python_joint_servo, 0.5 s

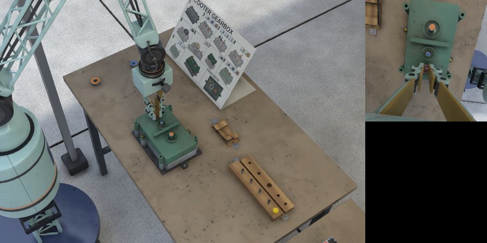R joints 16 33 135 0 12 -107, 540 -149 119, 0 0 -100, -100 0 0, 14. Torso joints 155. Camera 6 -1146 1547, 33 50 -80, 84 -55 0
arm.servo_j([0.285, 0.569, 2.358, 0.004, 0.214, -1.860])
arm.gripper.move(0.014)
torso.move(0.155)

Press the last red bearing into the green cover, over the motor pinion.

arm.servo_j([0.261, 0.476, 2.333, 0.002, 0.336, -1.834])
arm.gripper.move(0.052)
